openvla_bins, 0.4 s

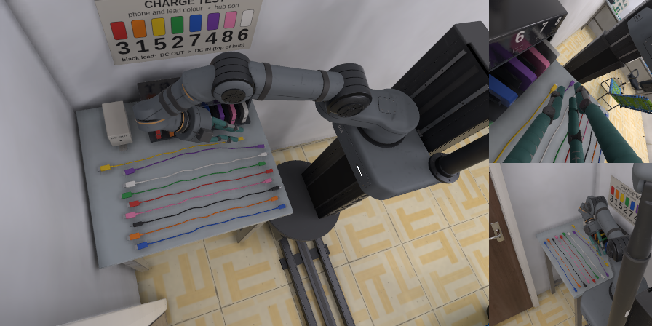R -30 -96 989, 68 8 73, 69 -42 -59, 25. Base. Camera 960, 17 -38 -91

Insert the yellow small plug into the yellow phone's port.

112 136 164 128 125 122 50 128 128 128
